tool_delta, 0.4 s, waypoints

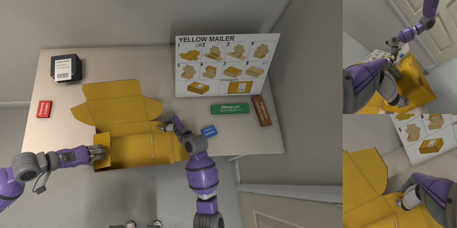R -42 874 240, -83 55 4, 26 32 91, 0, tips 15 40 124, 20 51 125, 5 52 124, -13 54 121. L -295 806 94, 21 96 20, -94 25 -23, 60, tips 15 -9 124, 22 -83 125, 4 -85 125, -12 -85 122. Base. Camera 1721, 1 95 32, 100 -1 0

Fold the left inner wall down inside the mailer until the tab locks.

R498493499488511477500t504530485i499481490m500491496r500498500 L500500500500500500500t500500500i500499500m500500500r500500500 B500500500
